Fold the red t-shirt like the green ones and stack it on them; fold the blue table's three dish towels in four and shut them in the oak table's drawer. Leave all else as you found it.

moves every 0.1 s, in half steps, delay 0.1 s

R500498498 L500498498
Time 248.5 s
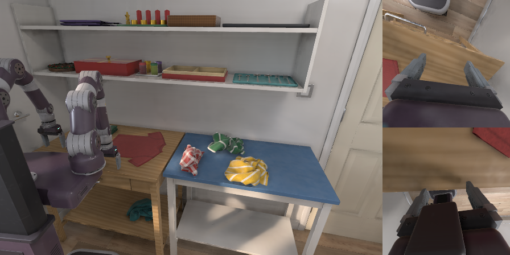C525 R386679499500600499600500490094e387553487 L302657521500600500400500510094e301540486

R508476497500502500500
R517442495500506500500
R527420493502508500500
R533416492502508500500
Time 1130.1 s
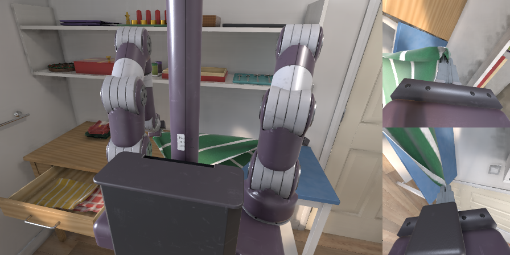C525 R589606445531560573516420558002e560507379 L461606476504553585486416553003e458509409

hold
hold
hold
hold
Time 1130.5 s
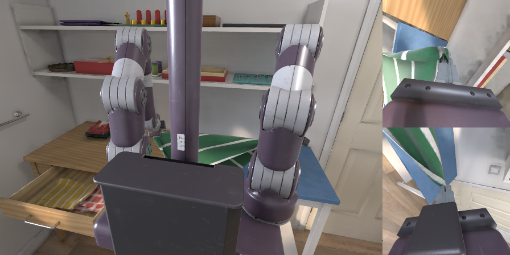C525 R589606445531560573516420558002e560507379 L461606476504553585486416553003e458509409

hold
hold
hold
hold
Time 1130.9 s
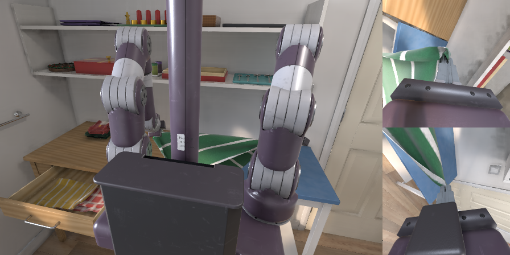C525 R589606445531560573516420558002e560507379 L461606476504553585486416553003e458509409

hold
hold
hold
hold
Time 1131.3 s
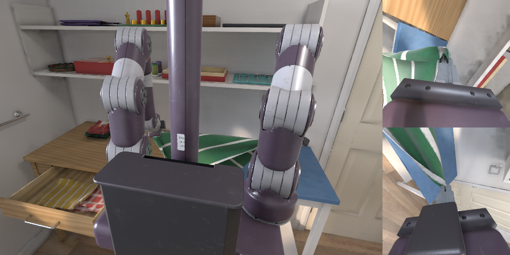C525 R589606445531560573516420558002e560507379 L461606476504553585486416553003e458509409

hold
hold
hold
R509526495499502498500 L508526498500502500500
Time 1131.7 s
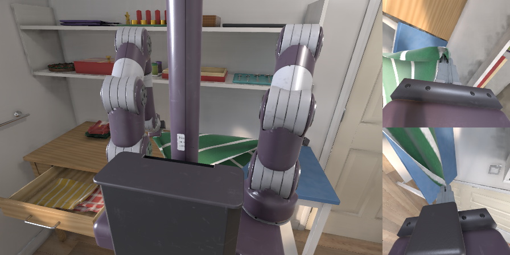C525 R589606445531560573516420558002e560507379 L461606476504553585486416553003e458509409

R517554495499504496500 L515552495497504499500
R520566498498504494500 L518562497497504499500
R520562498 L518560497497504499500
R517556495497502497500 L517558495497504499500
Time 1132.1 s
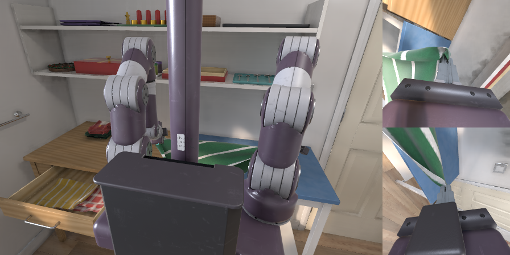C525 R592617445534560572515421559002e564513387 L464616476506554584487417554003e460516417

R515550493497502497500 L515554493497504499500
R513544496499502496500 L513548496497504499500
R513538500 L513544500
R513534507499502498500 L513540507497502499500
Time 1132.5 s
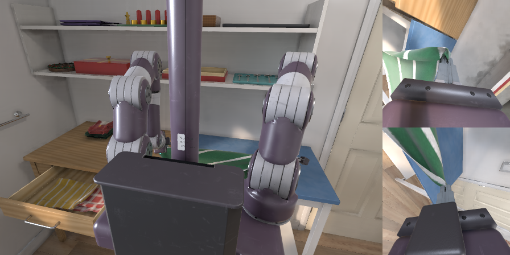C525 R595628445536560571514421560002e571523396 L468628476509555583487418556003e462526427

R514530517 L514536517497504499500
R517526528 L516532531498504501500
R519522540 L520530544498504501500
R522518550 L524528555498504501500
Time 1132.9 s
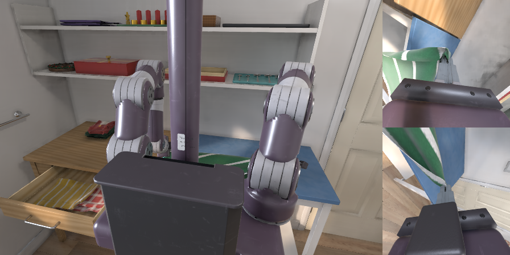C525 R598635450536560571514421560002e574530402 L471635481511556582488419558003e464534433

R521518554500500500500 L524526564499504503500
R522516558 L521526567499504503500
R521516559501500502500 L521524567498504501500
R517514553 L519524561499504503500
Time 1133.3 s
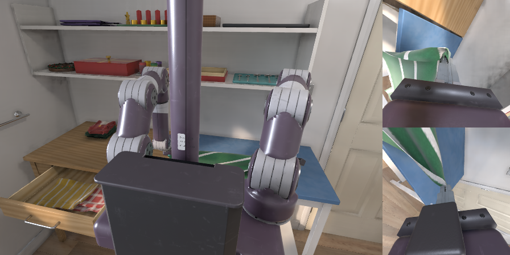C525 R603640463536560571514421560002e576536407 L477642496513558581490420559003e467540438

R515514548501498502500 L515526556
R512514544 L512528551499502503500
R511516541 L511530547499502503500
R510514539503500501500 L510528545499502503500
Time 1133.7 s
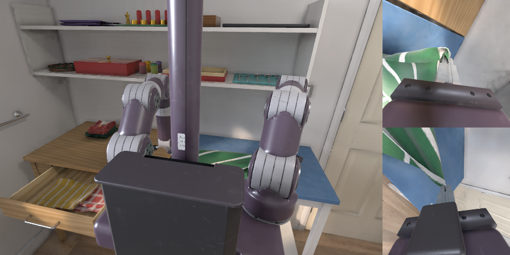C525 R606644474534561572515421560002e577542412 L480648508514559580493420560003e468547443

R509514537 L509530543
R509514537 L509530541501502502500
R509514535500500500500 L509530541501502504500
R508514533 L508530539
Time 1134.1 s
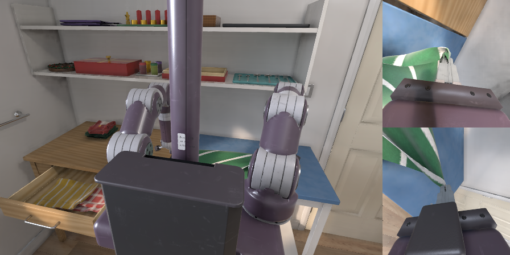C525 R608648482534560572515421559002e578548416 L483655518515559579494420560003e469556447

R508514533501500502500 L508530539499502503500
R506514534 L508532537499502503500
R506512532 L508532537501502502500
R505512530 L507532536501502502500
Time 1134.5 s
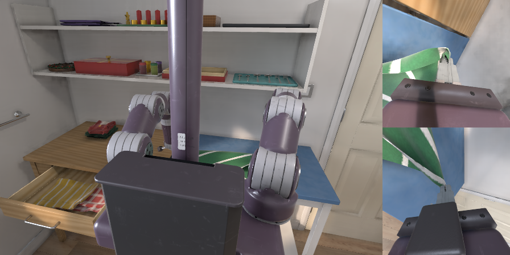C525 R610652489533560573516421559002e578553419 L485661526515560579496421561003e470565450

R505512530503498501500 L506532534501502504500
R503512529 L506532534
R504510526 L505530530501502502500
R503504516 L503518516
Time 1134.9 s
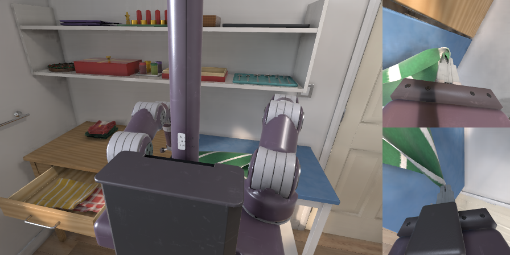C525 R610655496531560573516420558002e579559421 L487669534515560579498421561003e471576452

L499504504
R499494498
hold
L497498499
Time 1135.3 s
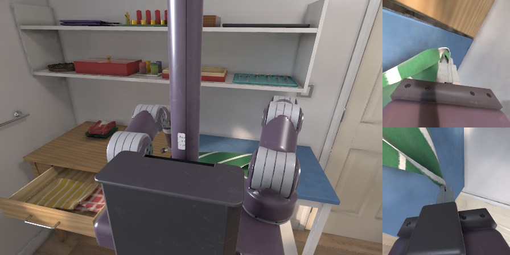C525 R611656498531560574516420558002e578561422 L487671537515560579499421561003e471580452

hold
hold
hold
hold
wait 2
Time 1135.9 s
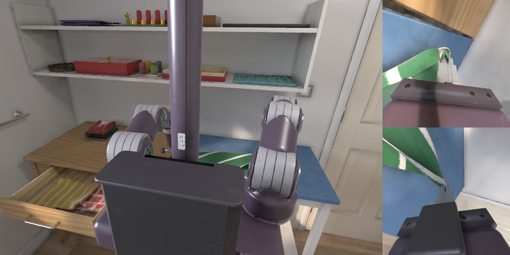C525 R611656498531560574516420558002e578561422 L487671537515560579499421561003e471580452

R502500506 L501502510
R502502514500500500500 L504506520
R502504518 L505508523
R502502518 L503506524
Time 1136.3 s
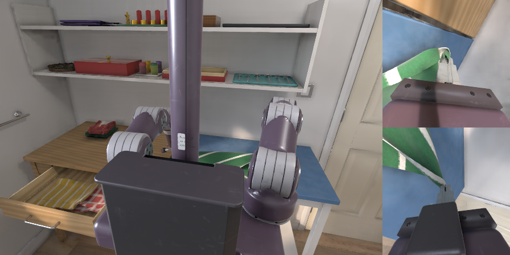C525 R611657500531560574516420558002e578562423 L488673540515560579499421561003e471583453

R501500510 L502502512
L499498503
hold
hold
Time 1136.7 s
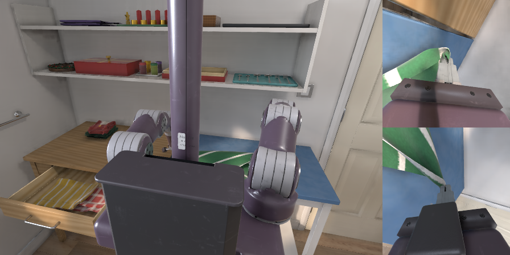C525 R611657503531560574516420558002e578564423 L488673543515560579499421561003e471586453

R501498497500500500500
hold
hold
L499498498501498502514
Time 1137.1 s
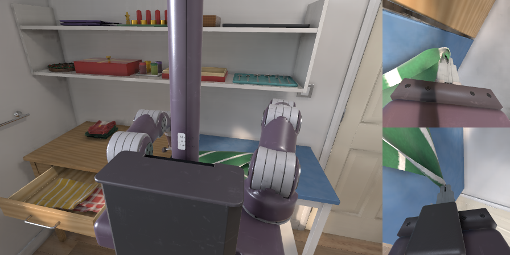C525 R611657503531560574516420558002e578564423 L488673543515560579499421561003e471587453

L499498498501498502510
hold
hold
L499498496500502500512
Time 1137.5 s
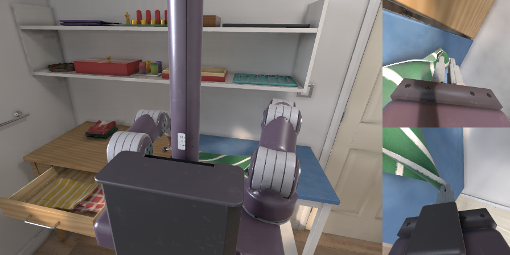C525 R611657502531560574516420558002e578564423 L488673543514560579499420561013e471587452

L499496496
L499496496500500500523
L498496494
L498492492
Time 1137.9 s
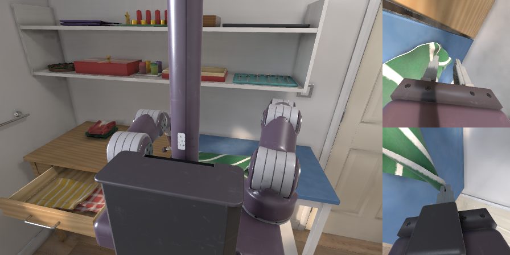C525 R611657502531560574516420558002e578564423 L488673542515560579499421561037e471586453

L497482484
L495470472
L493462458
L491456451500500500504
